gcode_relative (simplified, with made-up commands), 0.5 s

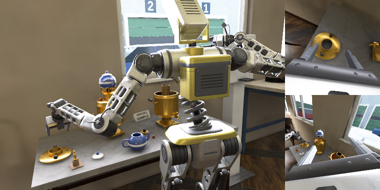R 319 -192 586, 60 80 -7, 76 -54 37, 110. L 301 665 165, 56 25 -79, 42 -91 1, 88. Base. Camera -772 396 565, 96 -19 -22, -21 -98 -6

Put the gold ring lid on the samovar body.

T2 G91 G1 X-1.1 Y17.6 Z-59.5 A-0.7 B1.9 C3.8 S88.2
